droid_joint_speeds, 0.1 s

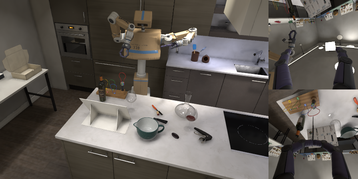R joints 149 8 -115 121 -71 22 132, 380 -179 452, 44 -23 -87, 48 88 1, 0, tips 0 -7 130, 0 5 131. L joints 55 113 -57 142 9 22 -5, 329 248 559, 57 -82 -7, 81 55 20, 126, tips 0 75 146, 0 -74 147. Torso joints 746. Base. Camera 2128 49 1190, -84 -5 -53, -7 100 2

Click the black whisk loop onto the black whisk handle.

[-0.24, -0.07, -0.03, 0.22, 0.05, -0.31, 0.31, 1.00, 0.000, 0.000, 0.000, 0.000, 0.000, 0.000, 0.00, 0.00, 0.00, 0.00, 0.00, 0.00, 0.00, 0.00, 0.000, 0.000, 0.000, 0.000, 0.000, 0.000, 0.000, 0.000, 0.000, 0.00]
